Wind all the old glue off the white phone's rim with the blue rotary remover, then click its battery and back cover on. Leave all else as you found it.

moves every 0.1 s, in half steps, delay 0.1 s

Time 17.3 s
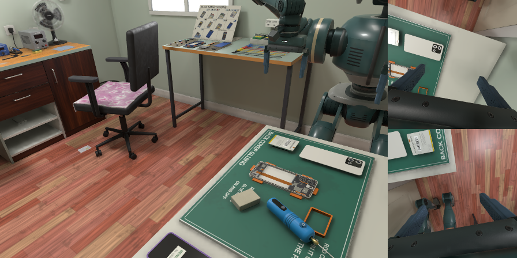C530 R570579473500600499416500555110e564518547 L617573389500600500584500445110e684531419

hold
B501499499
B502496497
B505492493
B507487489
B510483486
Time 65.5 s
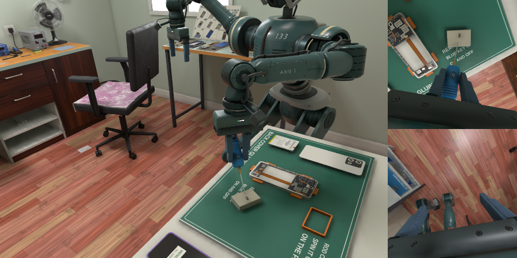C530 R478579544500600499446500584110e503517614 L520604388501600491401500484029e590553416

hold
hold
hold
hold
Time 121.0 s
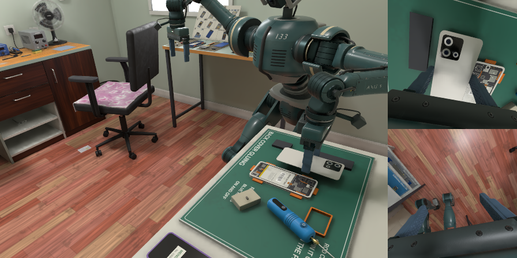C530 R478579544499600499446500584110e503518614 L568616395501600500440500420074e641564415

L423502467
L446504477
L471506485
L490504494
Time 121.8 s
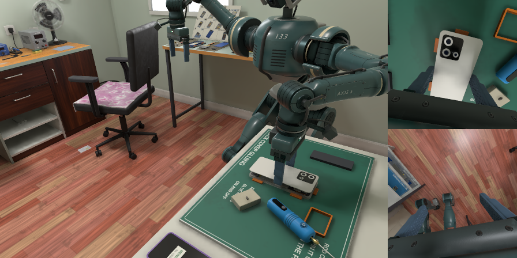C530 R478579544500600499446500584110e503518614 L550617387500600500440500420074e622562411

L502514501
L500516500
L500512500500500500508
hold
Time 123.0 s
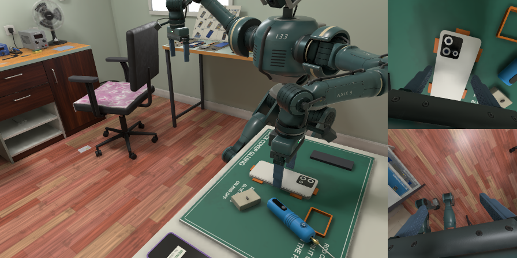C530 R478579544500600499446500584110e503518614 L550619387500600500440500420082e622561411

L496500502500500500497
L499502502
L500502500500500500497
hold
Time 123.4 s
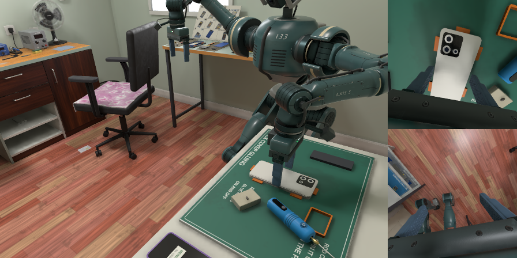C530 R478579544500600499446500584110e503518614 L550618388500600500440500420073e621561411

L500500500500500500497
hold
L500500500500500500497
hold
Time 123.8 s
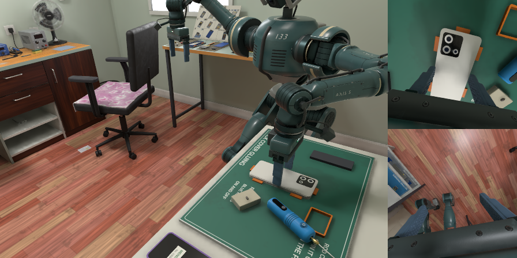C530 R478579544500600499446500584110e503518614 L550619388500600500440500420067e621561411

L500500500500500500497
hold
L500500500500500500497
hold
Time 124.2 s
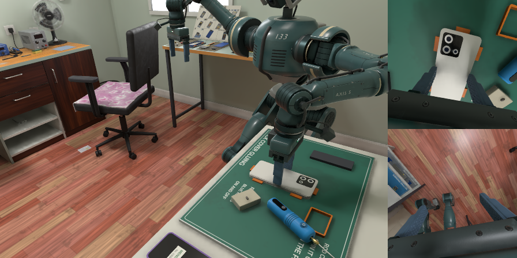C530 R478579544500600499446500584110e503518614 L550619388500600500440500420061e621561411

L500500500500500500497
hold
L500500500500500500497
hold
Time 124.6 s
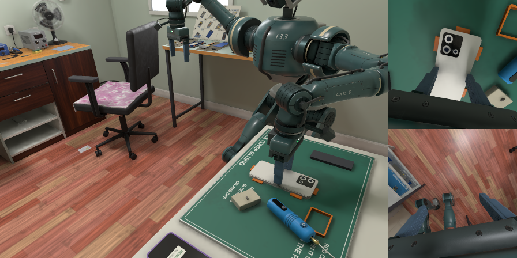C530 R478579544500600499446500584110e503518614 L550619388500600500440500420055e621561411

L500500500500500500497
hold
L500500500500500500497
hold
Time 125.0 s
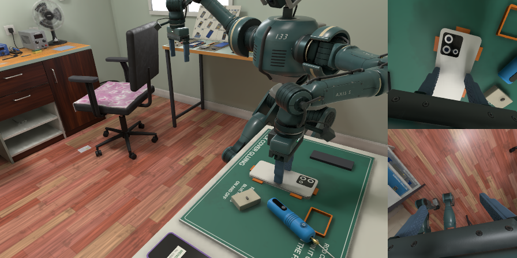C530 R478579544500600499446500584110e503518614 L550619388500600500440500420049e621561411

L500500500500500500497
L500504500
L500508500500500500497
L501510498
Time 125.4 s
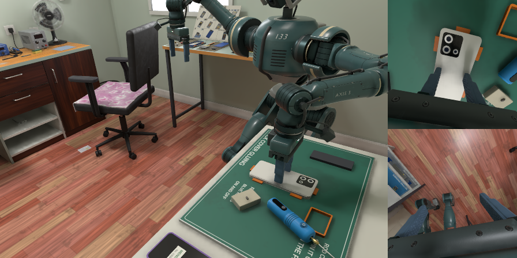C530 R478579544500600499446500584110e503518614 L550619388500600500440500420043e621561411

L501510498500500500497
L500512500
L500516500500500500497
L500520500
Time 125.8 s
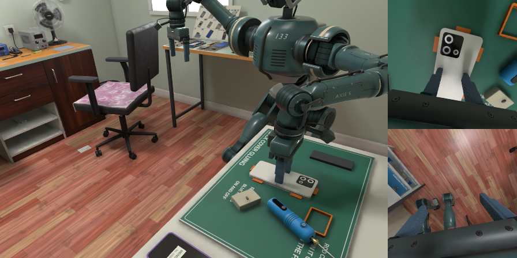C530 R478579544499600499446500584110e503518614 L550620387500600500440500420039e621562411

L503524500501500498497
L501526498
L501530498
L501534498500500500500
L501538498
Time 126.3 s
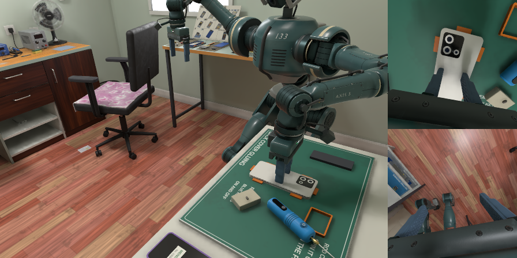C530 R478579544499600499446501584110e503518614 L550620388500600500440500420037e621562411

L500504497
hold
hold
hold
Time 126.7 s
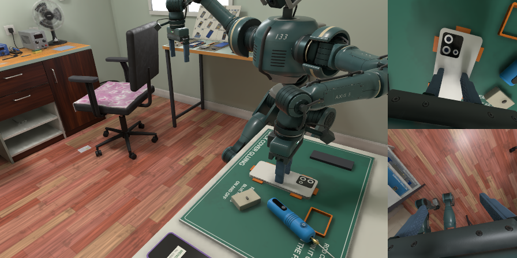C530 R478579543500600499446500584110e503518614 L550620387500600500440500420036e621562411

hold
hold
L502490501
L502476501
L500468500
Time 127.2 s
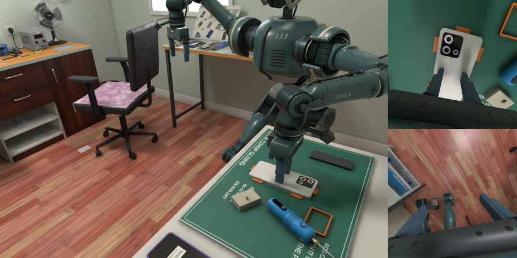C530 R478579544500600499446500584110e503518614 L550619388500600500440500420036e621562411

L500472500
L500484500
hold
hold
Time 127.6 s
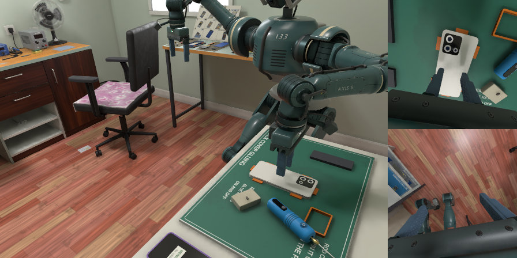C530 R478579544500600499446500584110e503518614 L550614388500600500440500420036e622561411

hold
L500490500500500500540
L500474500500500500540
L502448507500500500540
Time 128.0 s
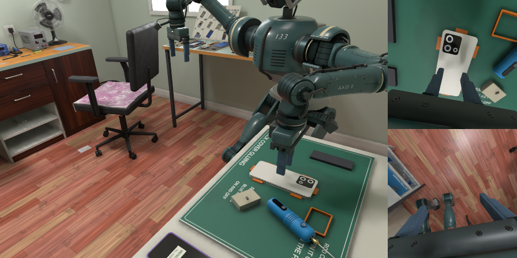C530 R478579543500600499446500584110e503518614 L550612388500600500440500420041e622560411

L504430520500500500534
L512422542
L517426560e522476506
L520438565
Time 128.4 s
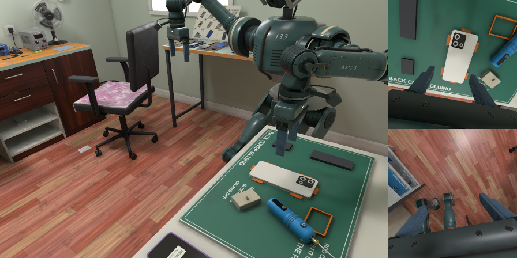C530 R478579544500600499446500584110e503518614 L552597394500600500440500420077e623557412

L520450562
L513464546
L508478528
L504492514
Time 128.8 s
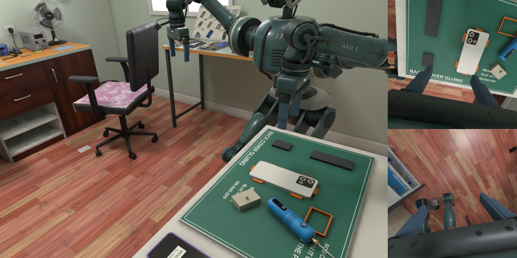C530 R478579544500600499446500584110e503518614 L555587406500600499440499420080e627554413

L502498504
hold
hold
hold
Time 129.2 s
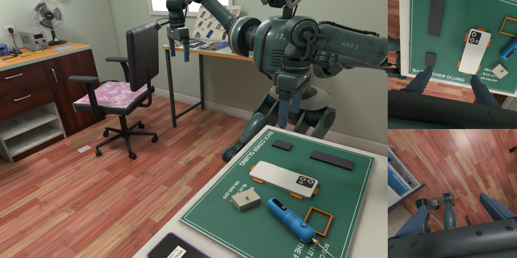C530 R478579544500600499446500584110e503518614 L556586407500600500440500420080e628554413

hold
hold
hold
hold
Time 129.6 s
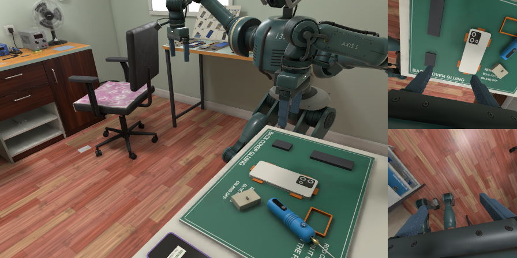C530 R478579544500600499446500584110e503518614 L556586407500600500440500420080e628554413

hold
hold
hold
hold
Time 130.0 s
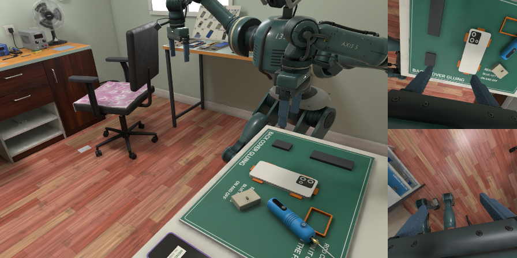C530 R478579544500600499446500584110e503518614 L556586407500600500440500420080e627554413

done
